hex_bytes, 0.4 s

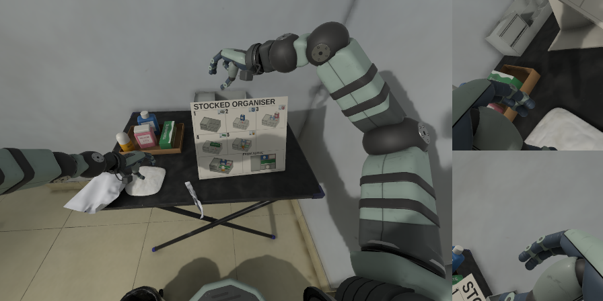R -22 214 489, -49 83 25, -53 -51 67, 40, tips 13 13 105, 20 66 105, 5 65 105, -8 34 55. L -292 510 386, 13 99 9, -28 12 -95, 50, tips 13 -8 105, 20 -70 105, 6 -71 105, -8 -34 56. Base. Head -12 46. Camera 1329, 0 73 69, 100 0 0

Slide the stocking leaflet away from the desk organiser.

7FC7FE7FD8008008007FB800800800800800800800800800800800800A274F88336A3A375B3601800800800800800800800800800800800800800800800800800
